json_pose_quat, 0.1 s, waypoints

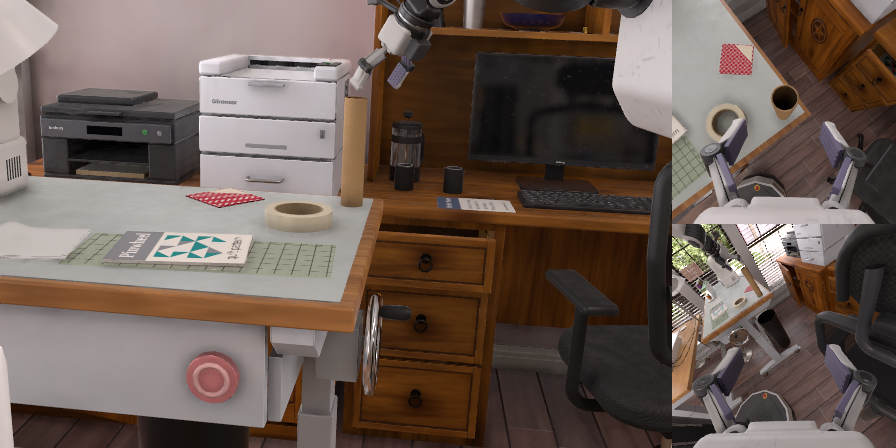R 506 -352 1183, 47 81 -36, 74 -58 -35, 96. L 688 349 1159, 43 38 -82, 66 -75 0, 88. Camera -700 504 1287, 96 -7 -27, -6 -100 4
{"right": {"position": [0.506, -0.352, 1.183], "rotation": [0.370, -0.779, -0.269, -0.428], "gripper": 0.096}, "left": {"position": [0.688, 0.349, 1.159], "rotation": [0.108, -0.892, -0.337, -0.280], "gripper": 0.088}}

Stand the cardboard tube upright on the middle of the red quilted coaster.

{"right": {"rotation": [0.369, -0.780, -0.269, -0.429]}, "left": {"position": [0.689, 0.349, 1.157]}}
